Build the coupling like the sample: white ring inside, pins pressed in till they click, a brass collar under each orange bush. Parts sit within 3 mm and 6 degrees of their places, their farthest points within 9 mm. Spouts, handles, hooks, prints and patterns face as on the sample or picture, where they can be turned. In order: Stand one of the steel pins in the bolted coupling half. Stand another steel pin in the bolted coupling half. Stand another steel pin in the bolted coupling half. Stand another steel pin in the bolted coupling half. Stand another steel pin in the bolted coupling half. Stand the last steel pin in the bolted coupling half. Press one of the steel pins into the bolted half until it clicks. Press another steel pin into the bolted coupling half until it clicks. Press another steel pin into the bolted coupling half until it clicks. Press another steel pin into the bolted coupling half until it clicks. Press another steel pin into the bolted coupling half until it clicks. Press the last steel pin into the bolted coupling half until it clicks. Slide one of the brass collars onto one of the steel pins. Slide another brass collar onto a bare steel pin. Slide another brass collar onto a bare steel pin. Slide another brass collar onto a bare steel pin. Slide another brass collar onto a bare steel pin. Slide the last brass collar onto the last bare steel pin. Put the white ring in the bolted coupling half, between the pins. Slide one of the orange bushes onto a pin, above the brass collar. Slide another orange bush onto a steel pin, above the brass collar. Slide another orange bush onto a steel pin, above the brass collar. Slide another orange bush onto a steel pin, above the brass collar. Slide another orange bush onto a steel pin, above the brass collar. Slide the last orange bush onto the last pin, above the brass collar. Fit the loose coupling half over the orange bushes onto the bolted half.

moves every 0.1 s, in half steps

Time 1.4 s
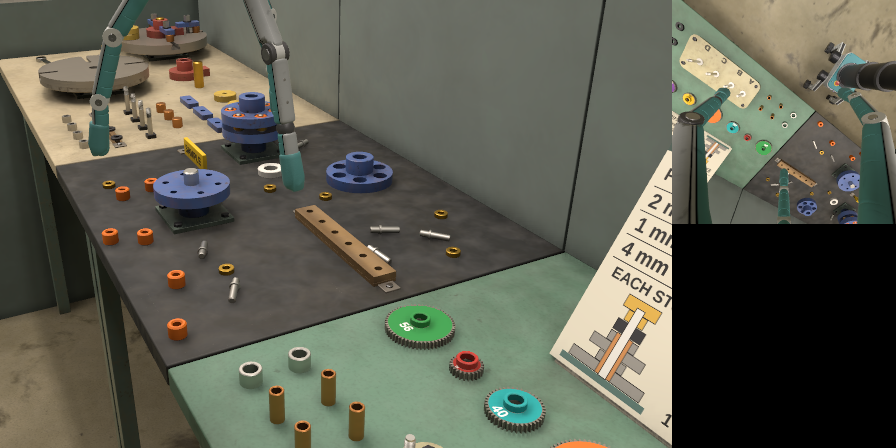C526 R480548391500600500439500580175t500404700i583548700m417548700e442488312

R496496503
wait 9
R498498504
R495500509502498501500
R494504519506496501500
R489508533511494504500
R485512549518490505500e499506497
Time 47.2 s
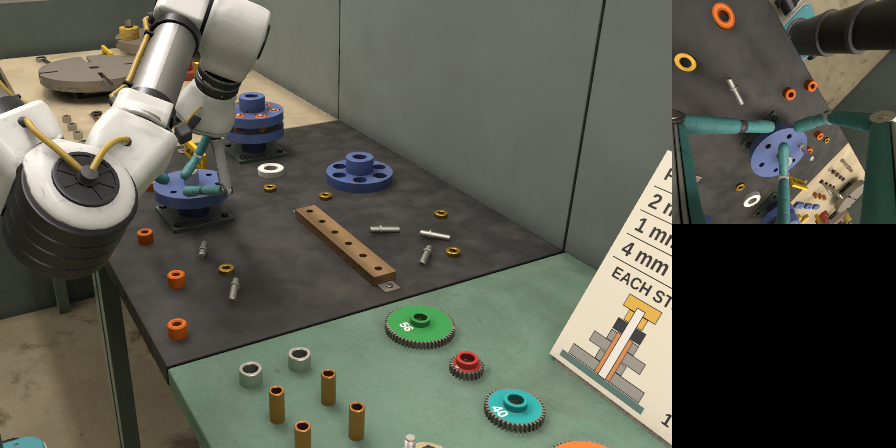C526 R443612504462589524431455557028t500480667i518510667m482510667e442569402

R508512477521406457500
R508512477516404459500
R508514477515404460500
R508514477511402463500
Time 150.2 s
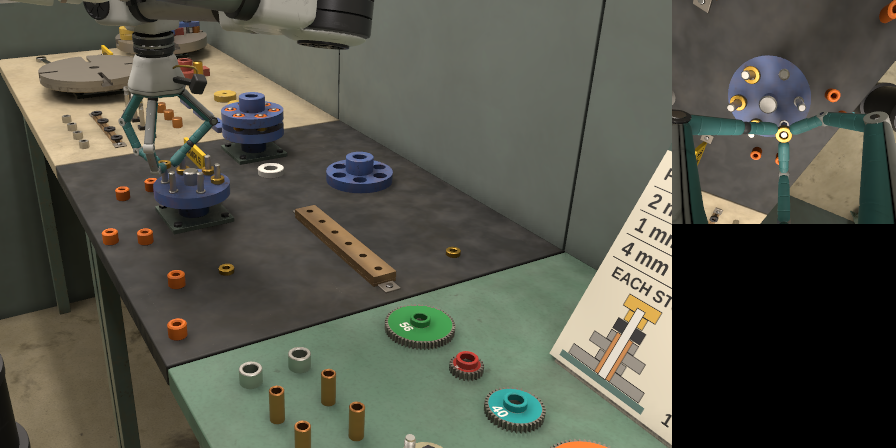C526 R436614524499600501412499452018t500485666i513508666m486508666e499532457

R496532500t500503498i498498499m502499499
R498532499
R497522501
Rt500502499
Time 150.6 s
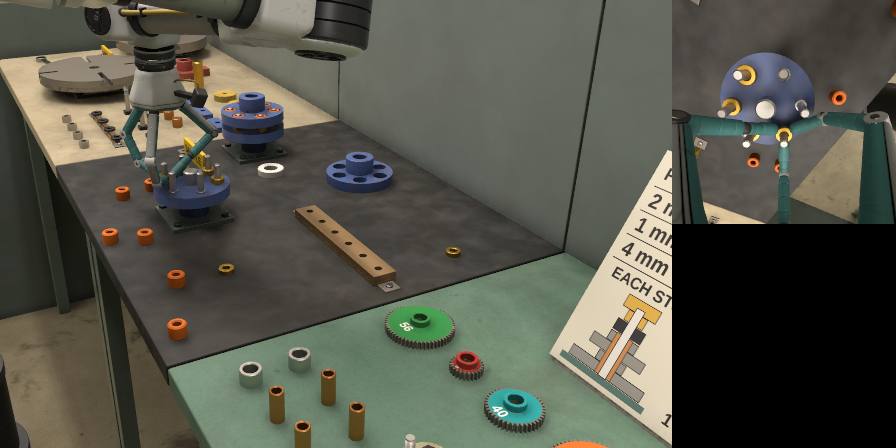C526 R436619524499600501412499452018t500485665i513507666m486508666e498535457

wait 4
Rt500501500i499499500m501499500
Rt500501500i499500500m501500500
Rt500499500i501500500m499501500
Rt500498500i502501500m498501500
Rt500497500i502501500m498501500
Ri502501500m498501500
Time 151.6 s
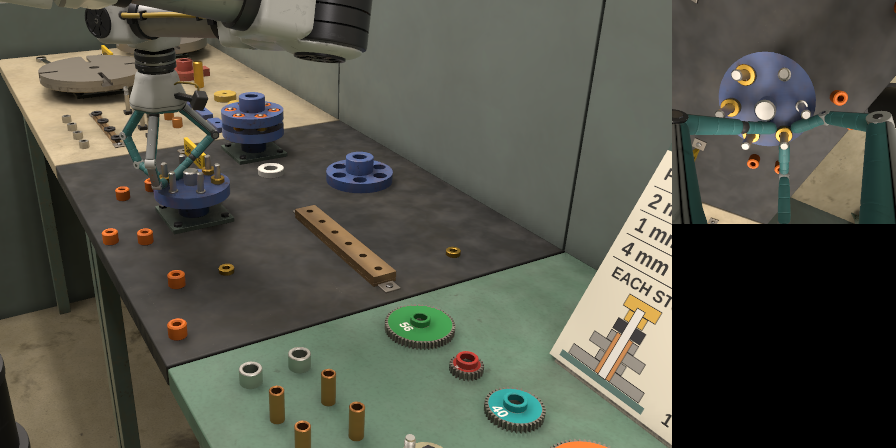C526 R436620524499600501412499452022t500482666i515508667m485509667e498535457

Ri502502500m498501500
Rt500498501
R498484499t500496502i503502501m497502501
R498460499
R509434496
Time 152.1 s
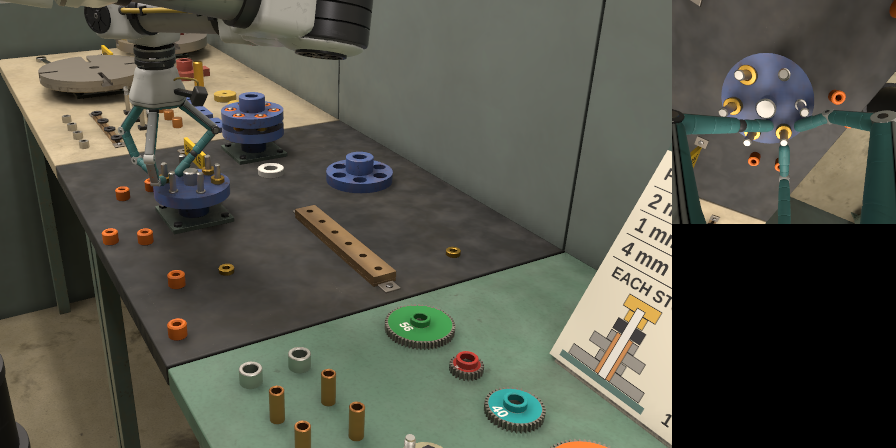C526 R436617524499600501412499452031t500478668i519511668m481511668e498534457

R531414490m499500500
R565422481
R603454470498500499500
R633490461498498499500
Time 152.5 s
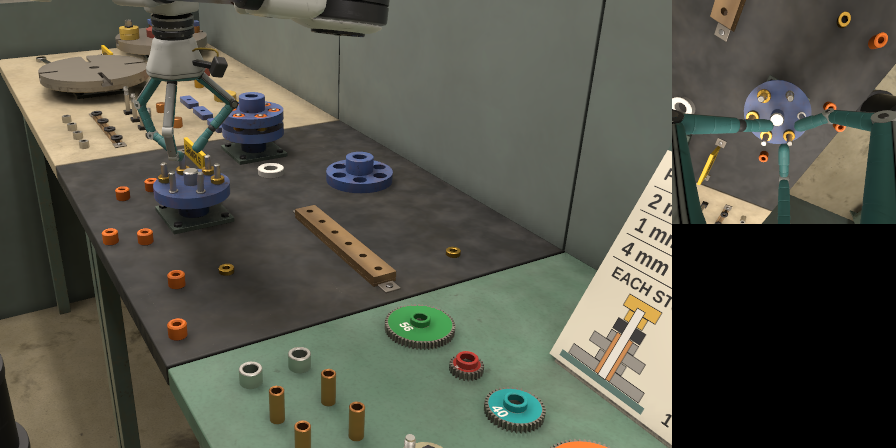C526 R446607521499600501412500452032t500478668i519511668m480511668e503527451

R649514456
R657526456e533488386
R656532453
R657532454
